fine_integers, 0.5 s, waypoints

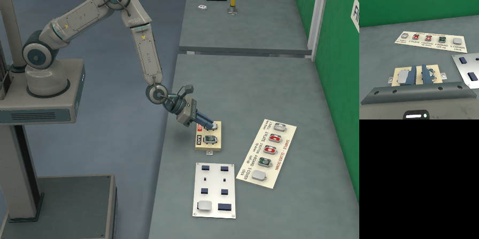R 663 -214 71, 83 -10 -55, -13 -99 0, 14. Camera 493 -1566 1101, 4 80 -60, 100 -5 0
66264,-21367,7145,27093,-1723,14624,1411

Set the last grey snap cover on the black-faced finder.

63740,-40747,6994,27117,-1743,14638,4611
